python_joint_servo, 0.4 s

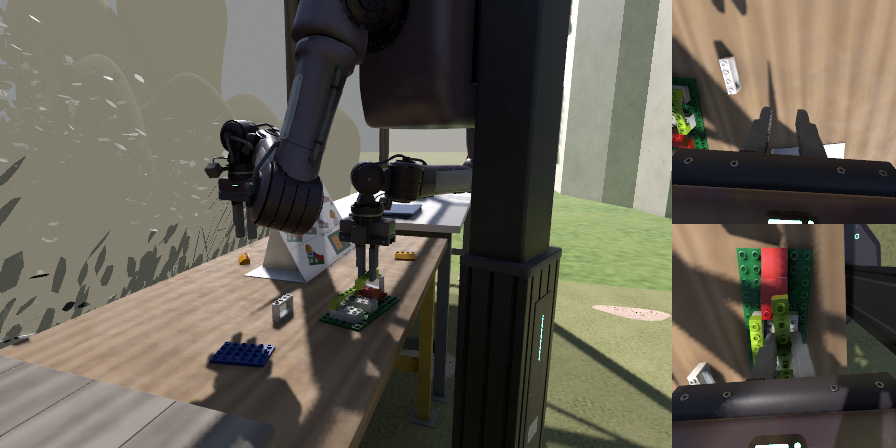R joints 1 18 -81 113 36 -96 119, 176 37 825, 0 0 -100, -96 -28 0, 14. L joints 1 20 -27 116 49 -115 83, 394 192 911, 0 0 -100, 98 18 0, 26. Torso joints 811. Base. Camera -368 704 1106, 68 -71 -19, -73 -69 -1
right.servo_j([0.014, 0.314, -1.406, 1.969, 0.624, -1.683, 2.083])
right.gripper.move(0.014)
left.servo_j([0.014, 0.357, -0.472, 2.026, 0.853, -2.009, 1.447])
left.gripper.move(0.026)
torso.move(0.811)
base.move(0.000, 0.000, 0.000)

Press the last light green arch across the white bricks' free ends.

right.servo_j([0.049, 0.227, -1.504, 1.874, 0.664, -1.671, 2.230])
right.gripper.move(0.000)
